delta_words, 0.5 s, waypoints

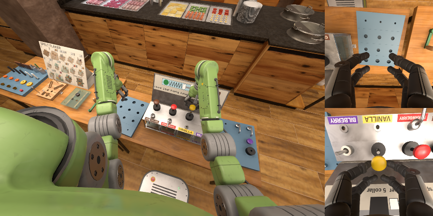R 184 600 416, 0 100 0, -94 0 33, 31, tips 18 -23 147, 18 24 147, -18 11 143, -18 -11 143. L -268 603 481, 0 100 0, -95 0 32, 44, tips 18 30 146, 18 -30 147, -18 -30 147, -18 30 147. Base. Camera 833, 0 84 55, 100 0 0

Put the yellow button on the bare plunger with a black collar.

R left 6 down 6 near 20 close 15t500504499i500495499m500508503r500493502 L near 1t500500500i500500500m500500500r500500500 B500500500
